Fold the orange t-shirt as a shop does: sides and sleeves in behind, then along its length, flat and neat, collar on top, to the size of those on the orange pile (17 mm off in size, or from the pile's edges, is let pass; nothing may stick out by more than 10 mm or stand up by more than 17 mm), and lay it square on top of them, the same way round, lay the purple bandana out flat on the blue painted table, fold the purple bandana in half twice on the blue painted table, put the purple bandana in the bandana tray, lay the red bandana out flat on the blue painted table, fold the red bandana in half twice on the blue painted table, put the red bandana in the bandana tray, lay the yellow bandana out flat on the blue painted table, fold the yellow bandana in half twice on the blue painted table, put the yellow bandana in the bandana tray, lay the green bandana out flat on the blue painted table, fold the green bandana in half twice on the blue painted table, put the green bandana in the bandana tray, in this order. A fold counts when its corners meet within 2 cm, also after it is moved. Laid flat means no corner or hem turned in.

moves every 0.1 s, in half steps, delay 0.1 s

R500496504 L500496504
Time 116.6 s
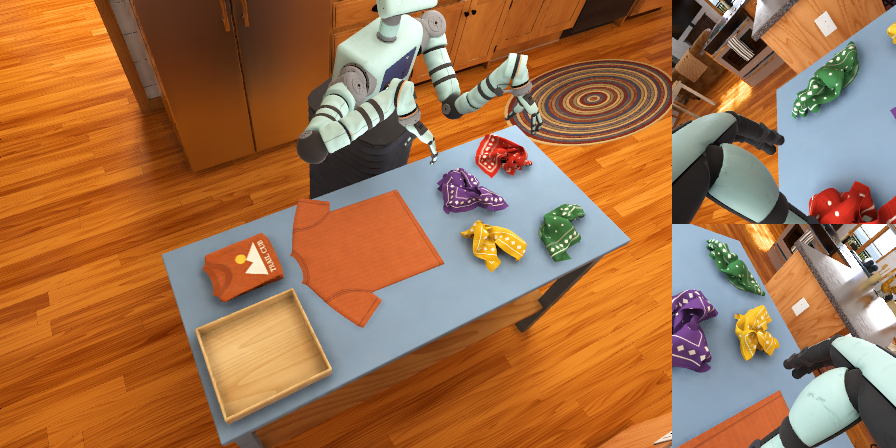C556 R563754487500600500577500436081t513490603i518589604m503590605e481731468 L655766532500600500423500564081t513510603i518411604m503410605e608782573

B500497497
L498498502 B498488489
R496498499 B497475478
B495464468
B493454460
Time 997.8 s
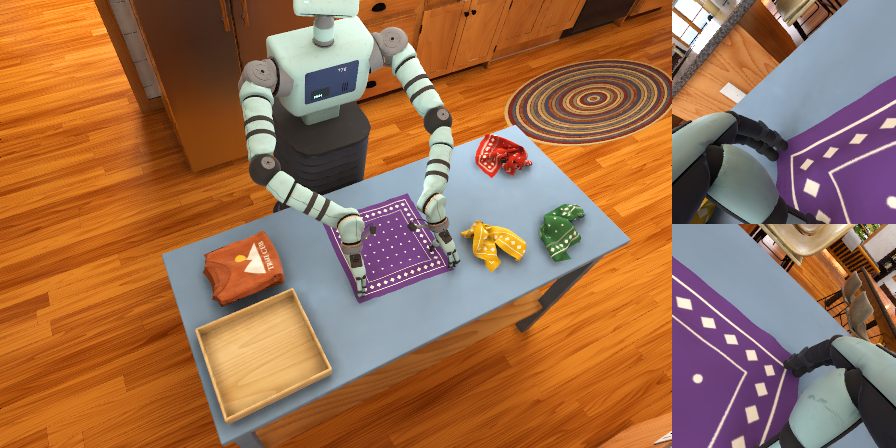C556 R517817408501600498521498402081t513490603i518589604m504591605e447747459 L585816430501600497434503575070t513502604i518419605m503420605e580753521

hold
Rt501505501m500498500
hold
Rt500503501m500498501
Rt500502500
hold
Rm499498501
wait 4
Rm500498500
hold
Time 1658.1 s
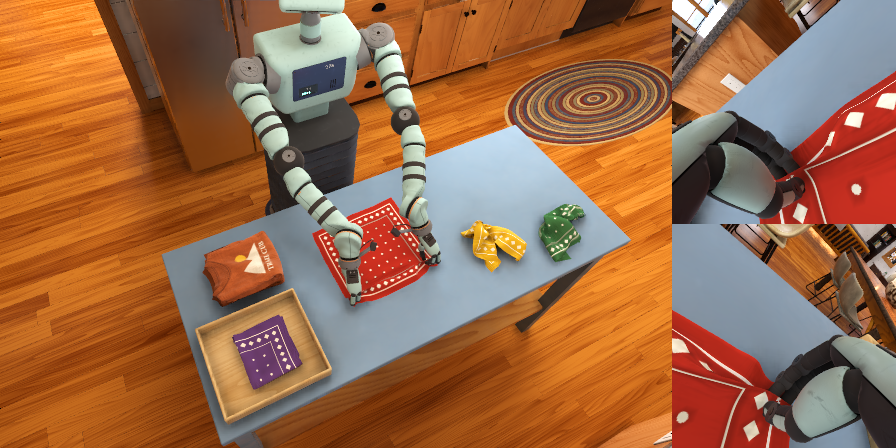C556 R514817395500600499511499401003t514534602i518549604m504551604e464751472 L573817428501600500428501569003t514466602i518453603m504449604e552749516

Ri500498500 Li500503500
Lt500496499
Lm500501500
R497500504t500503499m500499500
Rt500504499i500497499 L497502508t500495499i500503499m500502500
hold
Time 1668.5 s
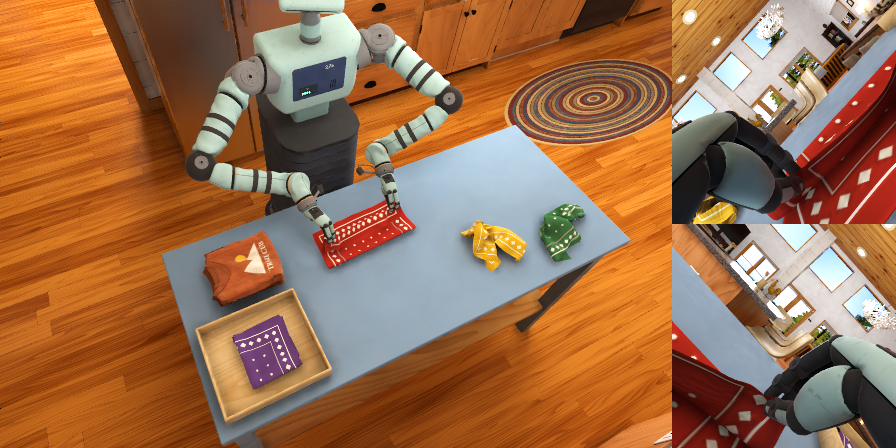C556 R495802437529586458549449430000t513536603i519545605m504545605e399754468 L547811475518582446473557577000t513465603i517453605m503454604e591749543

R515486476502504502500
R515486476502504502500
R515488478504504503500
R514490480
R510490485502504502500e519488490
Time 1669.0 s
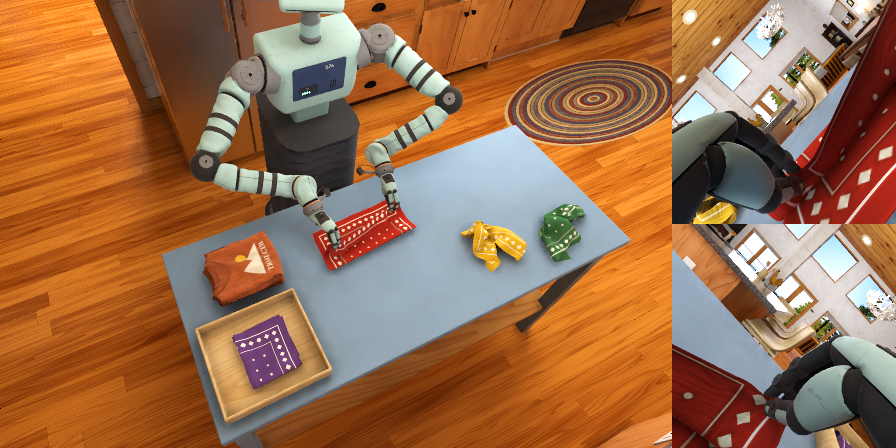C556 R499799429526589461548454426000t513536603i519545605m504545605e404751466 L547811475518582446473557577000t513465603i517453605m503454604e591749543

R507492491502504502500
R502496498500500500500
R498500502498498498500
R495504509496498497500
R493506511494496497500
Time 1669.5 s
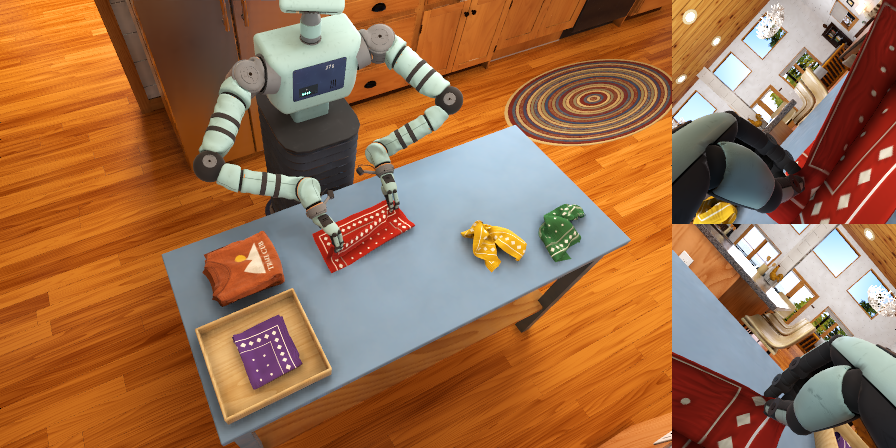C556 R501799427525589462547454425000t513536603i519545605m504545605e406750464 L547811475518582446473557577000t513464603i517453605m503456603e591749543

R494510513494496497500
R494510515496498497500
R494512515496498497500
R494512515496496497500
R492512517496498497500
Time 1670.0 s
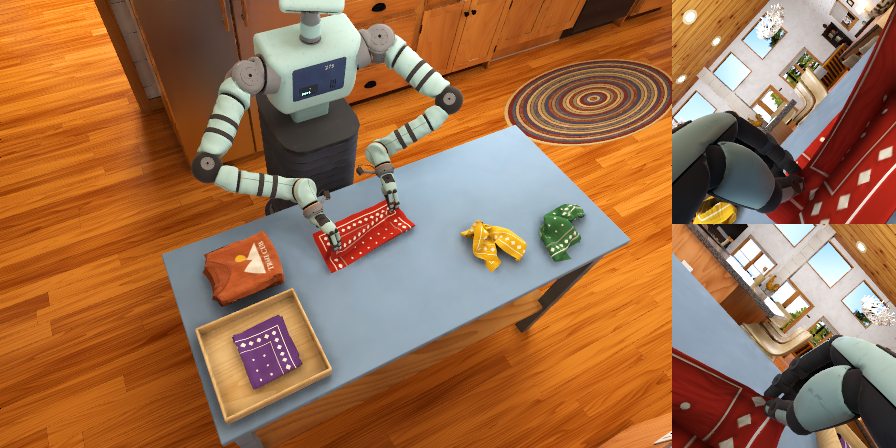C556 R499802430529586458548449428000t513536603i519545605m504545605e404754467 L547811475518582446473557577000t513464603i517453605m503456603e591749543

R492510515496498499500
R494510515496498499500
R492510515
R492512517498500498500
R492512517496500497500
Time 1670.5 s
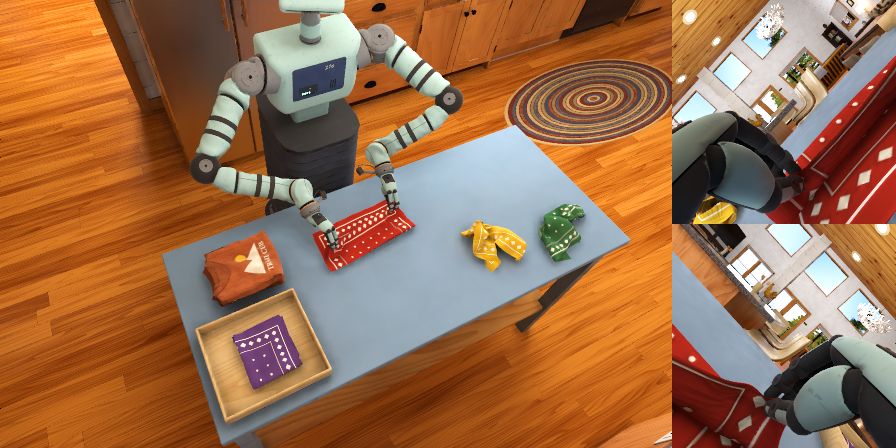C556 R497806433531584456548446431000t513536603i519545605m504545605e401758469 L547811475518582446473557577000t513464603i517453605m503456603e591749543

R492514519
R492512519498500498500e497510506
R492510515498500498500e499506504
R494508513
R495506511
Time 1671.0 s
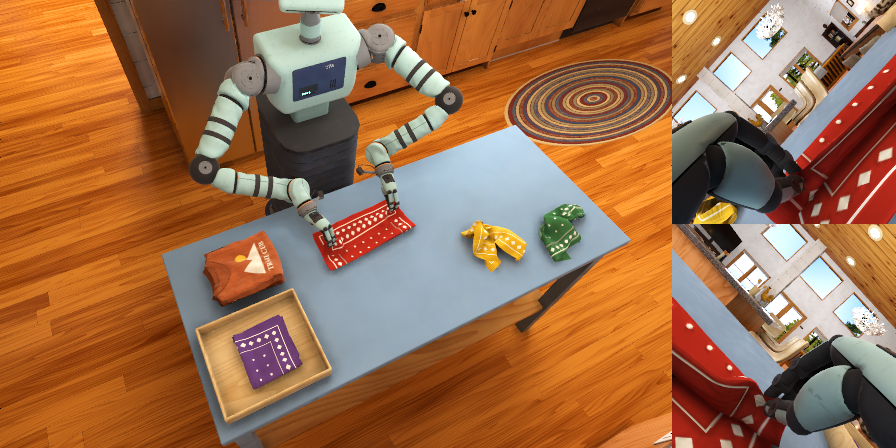C556 R495810438533582453547443433000t513536603i519545605m504545605e399761471 L547811475518582446473557577000t513464603i517453605m503456603e591749543

R497502508498500500500
R499500504
R498498502
hold
hold
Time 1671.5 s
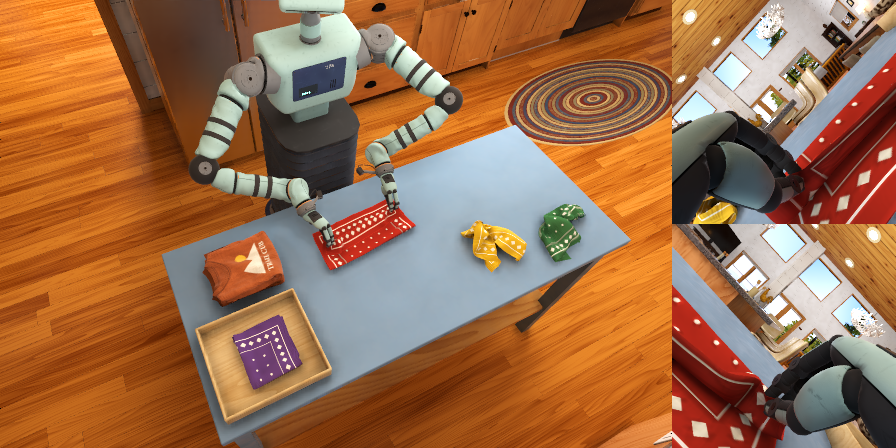C556 R494811439533582453547442433000t513536603i519545605m504545605e399762472 L547811475518582446473557577000t513464603i517453605m503456603e591749543

Ri498490496 L499496504
R499494504t501505498i498498499m500502500 Lt500496498i500504498m500495501
Rt500486501i499514501m500515501 L499494504t499514501i501488501m500487502
R497492506t500473502i499524501m500519501 L497492506t499526502i500482501m500476502
R497492508t500471501i500523500m500522500 L497492508t499528502i500477501m500481502
R497492510t500480501m500514500 L495492509t500519501m500486501
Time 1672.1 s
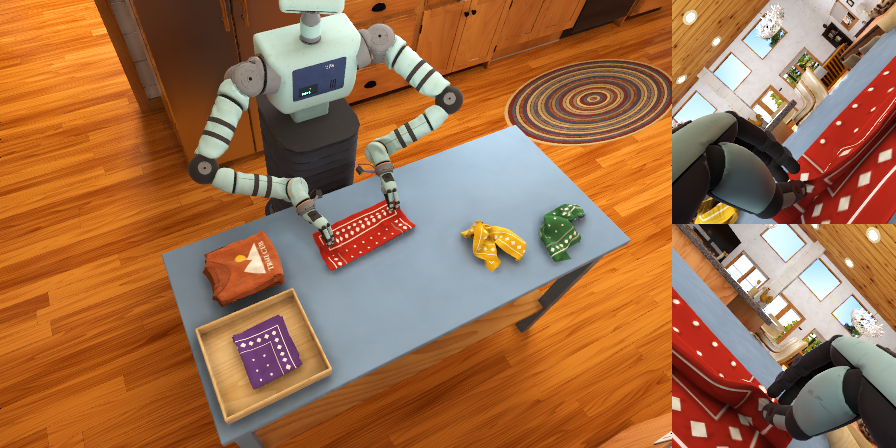C556 R494811439533582453547442433006t513532603i518551605m504552605e398762472 L547810476518582446473557577007t513469603i518449605m503449604e591749543

R497490510t500491499 L495490509m500493500
R495490509m500503500 L497490510
R495490509i500501500 L497490510
R497492508 L495492509
R497492508 L497492506
